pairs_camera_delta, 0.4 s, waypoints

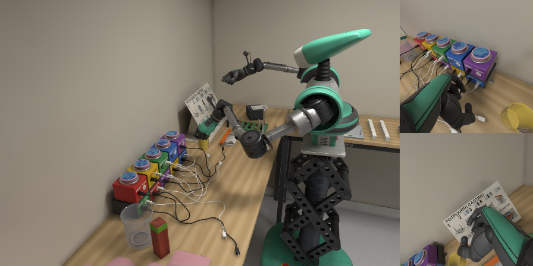R 148 -303 1855, -71 67 -24, -48 -20 85, 16, tips 17 25 107, 17 69 108, 7 44 74, -10 40 66, -21 39 60. L 16 19 1669, -7 62 78, 82 -41 40, 15, tips 18 -26 106, 17 -69 108, 6 -43 74, -10 -40 66, -22 -39 60. Base. Camera 895, -4 -90 -43

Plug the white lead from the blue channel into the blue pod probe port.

R: position x=+0 y=+0 z=+0 grip=+1 thumb thumb_x=+0 thumb_y=+0 thumb_z=+0 middle middle_x=+0 middle_y=+0 middle_z=+0 ring ring_x=+0 ring_y=+0 ring_z=+0 little little_x=+0 little_y=+0 little_z=+0 | L: position x=+22 y=+33 z=+38 rotation rx=+0.5 ry=+13.6 rz=+11.2 grip=-1 thumb thumb_x=+0 thumb_y=+0 thumb_z=+0 index index_x=+0 index_y=+0 index_z=+0 middle middle_x=-1 middle_y=+0 middle_z=+0 ring ring_x=+0 ring_y=+0 ring_z=-1 little little_x=+0 little_y=+0 little_z=+0 | base forward=+0 left=+0 turn_left=+0.0
